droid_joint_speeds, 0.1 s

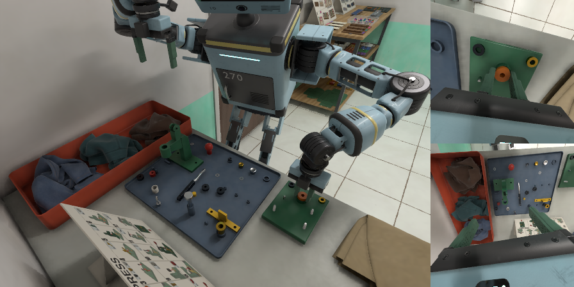R joints 142 24 -77 81 -68 116 -115, 483 -122 442, 0 0 -100, 0 100 0, 110. L joints 112 68 -104 109 83 -74 31, 448 372 46, -1 0 -100, 19 98 0, 30. Torso joints 411. Base. Camera 1013 389 701, -65 -40 -64, -49 87 -5

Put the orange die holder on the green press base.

[0.00, 0.00, 0.00, 0.00, 0.00, 0.00, 0.00, 0.00, 0.00, 0.00, 0.00, 0.00, 0.00, 0.00, 0.00, 0.60, 0.000, 0.000, 0.000, 0.00]
